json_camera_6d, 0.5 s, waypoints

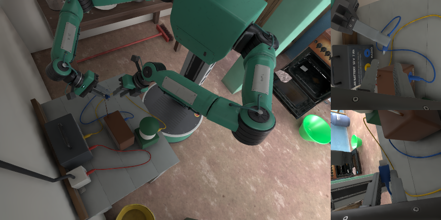R -267 -70 859, 65 39 66, -73 56 39, 16. L -197 -69 817, -75 33 57, 63 10 77, 26. Base. Camera 923, 18 -43 -88
{"right": {"position": [-0.267, -0.070, 0.859], "rotation": [0.217, 0.733, -0.645, -0.732, 0.559, 0.389], "gripper": 0.016}, "left": {"position": [-0.197, -0.069, 0.817], "rotation": [-0.203, -0.937, 0.284, 0.627, 0.098, 0.773], "gripper": 0.026}, "base": [0.000, 0.000, 0.000]}

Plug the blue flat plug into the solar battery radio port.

{"right": {"position": [-0.262, -0.055, 0.860], "rotation": [-0.014, 0.662, -0.750, -0.888, 0.337, 0.314], "gripper": 0.000}, "left": {"position": [-0.128, -0.034, 0.802], "rotation": [-0.385, -0.918, 0.094, 0.591, -0.167, 0.789], "gripper": 0.026}, "base": [0.000, 0.000, 0.000]}
